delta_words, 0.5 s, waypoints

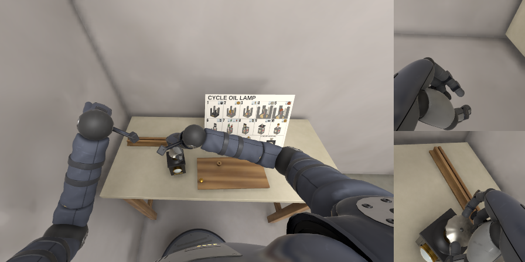R -96 570 335, -8 99 -13, -56 6 82, 26, tips 17 19 107, 17 75 107, 6 45 63, -11 42 56, -22 42 51. L -364 411 360, -70 71 8, -1 10 -99, 6, tips 15 -32 124, 15 -63 125, 6 -43 74, -10 -41 66, -22 -39 59. Camera 708, 0 78 63, 100 0 0

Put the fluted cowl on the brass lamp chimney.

R up 17 close 14t500508497i501493498m500500500r500500500l500500500 L right 0 open 1t500500500i500501500m500500500r500500500l500500500
